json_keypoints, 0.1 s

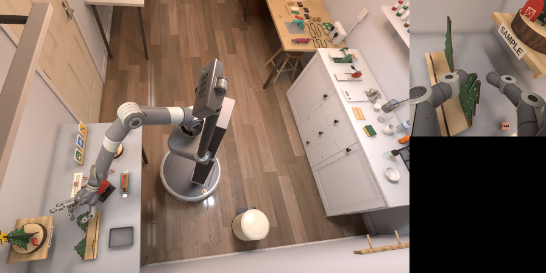R 454 695 172, 13 87 -48, 97 -2 23, 29, tips 0 -28 176, 30 122 159, 0 24 178, -30 125 157. Base. Camera -83 646 1477, 3 -45 -89, -95 -30 12
{"arm": {"points": [438.9, 590.3, 229.4, 430.6, 695.1, 166.6, 478.0, 694.2, 177.6], "thumb": [0.0, -28.1, 175.6], "index": [30.3, 122.0, 159.5], "middle": [0.0, 23.9, 178.1], "ring": [-30.3, 124.6, 157.1]}, "base": [0.0, 0.0, 0.000]}

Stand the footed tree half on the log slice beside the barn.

{"arm": {"points": [438.9, 590.6, 214.5, 434.3, 695.3, 152.5, 474.5, 694.4, 161.9], "thumb": [0.0, -24.2, 175.6], "index": [30.3, 125.2, 156.8], "middle": [0.0, 19.0, 178.1], "ring": [-30.3, 125.1, 156.7]}}
